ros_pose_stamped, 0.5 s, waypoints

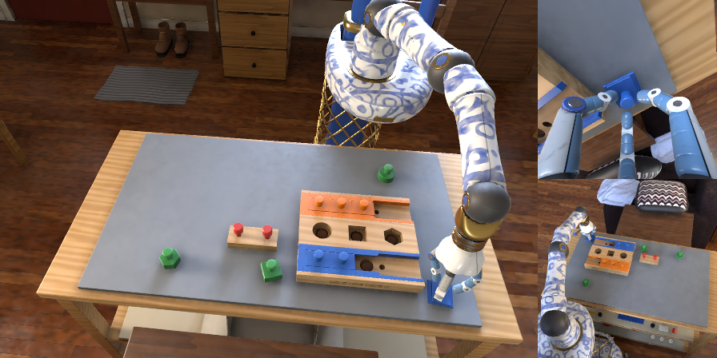R 740 130 51, 16 2 -99, 89 44 16, 32, tips 0 -24 146, 21 12 146, -21 12 146. Base. Camera 1153 -220 843, -65 -6 -76, -10 99 1
pose: {position: {x: 0.7404, y: 0.1303, z: 0.0511}, orientation: {x: 0.527, y: 0.846, z: 0.054, w: 0.063}}
gripper: {position: 0.0324}
thumb: {thumb_x: 0.0000, thumb_y: -0.0241, thumb_z: 0.1462}
index: {index_x: 0.0211, index_y: 0.0122, index_z: 0.1460}
middle: {middle_x: -0.0210, middle_y: 0.0119, middle_z: 0.1461}
base: {forward: 0.0000, left: 0.0000, turn_left: 0.000}

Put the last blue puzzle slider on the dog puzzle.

pose: {position: {x: 0.7405, y: 0.1304, z: 0.0417}, orientation: {x: 0.527, y: 0.846, z: 0.054, w: 0.063}}
gripper: {position: 0.0000}
thumb: {thumb_x: 0.0000, thumb_y: -0.0044, thumb_z: 0.1411}
index: {index_x: 0.0004, index_y: 0.0000, index_z: 0.1384}
middle: {middle_x: 0.0000, middle_y: -0.0005, middle_z: 0.1383}
